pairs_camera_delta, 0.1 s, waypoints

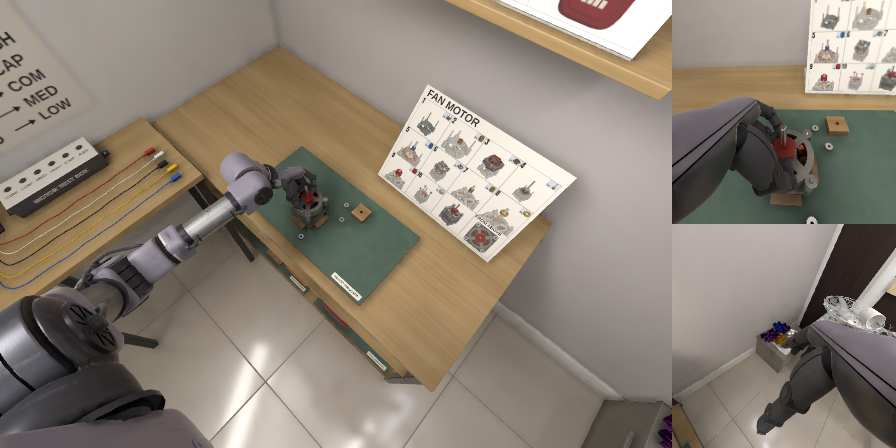R 430 385 463, 12 14 98, 94 32 -16, 96, tips 15 -12 123, 26 105 124, 5 106 125, -16 106 122, -40 102 103. L -77 -70 862, 42 64 65, -38 77 -51, 15, tips 15 -25 108, 23 -65 109, 5 -45 64, -12 -43 57, -28 -39 52. Base. Head 43 63. Camera 833, 0 -45 -89

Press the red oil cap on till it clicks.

R: position x=+0 y=+0 z=-1 rotation rx=+0.0 ry=-0.4 rz=+0.2 | L: position x=+0 y=+2 z=+4 grip=-15 thumb thumb_x=+1 thumb_y=-4 thumb_z=-2 index index_x=+0 index_y=+6 index_z=-2 middle middle_x=+0 middle_y=+0 middle_z=-1 ring ring_x=+0 ring_y=+1 ring_z=+0 little little_x=+0 little_y=-1 little_z=-1 | base forward=+1 left=+0 turn_left=+0.0 | head pan=-0.2 tilt=+0.0
